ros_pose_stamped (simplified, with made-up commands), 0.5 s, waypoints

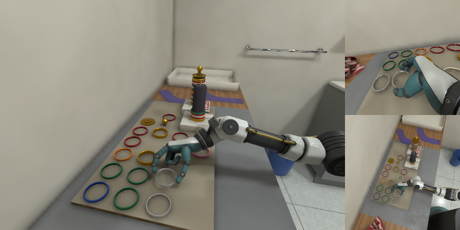R 639 -202 45, 29 72 -63, 95 -29 10, 63, tips 16 8 124, 24 86 126, 6 87 126, -10 41 62, -21 40 56. Base. Camera 577 180 438, 11 -88 -45, -99 -14 2
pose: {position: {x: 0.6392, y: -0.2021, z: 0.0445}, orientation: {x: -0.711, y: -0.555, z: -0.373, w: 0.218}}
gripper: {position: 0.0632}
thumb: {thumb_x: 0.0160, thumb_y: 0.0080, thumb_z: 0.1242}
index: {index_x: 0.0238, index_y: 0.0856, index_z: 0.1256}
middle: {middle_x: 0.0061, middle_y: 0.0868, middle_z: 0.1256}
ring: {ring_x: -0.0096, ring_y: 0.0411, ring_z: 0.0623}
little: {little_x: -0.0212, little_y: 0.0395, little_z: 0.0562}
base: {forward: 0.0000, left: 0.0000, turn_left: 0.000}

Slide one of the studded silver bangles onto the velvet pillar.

pose: {position: {x: 0.6063, y: -0.3269, z: 0.1821}, orientation: {x: -0.728, y: -0.532, z: -0.379, w: 0.207}}
gripper: {position: 0.0486}
thumb: {thumb_x: 0.0162, thumb_y: 0.0109, thumb_z: 0.1242}
index: {index_x: 0.0238, index_y: 0.0858, index_z: 0.1256}
middle: {middle_x: 0.0060, middle_y: 0.0848, middle_z: 0.1255}
ring: {ring_x: -0.0097, ring_y: 0.0413, ring_z: 0.0623}
little: {little_x: -0.0209, little_y: 0.0395, little_z: 0.0561}
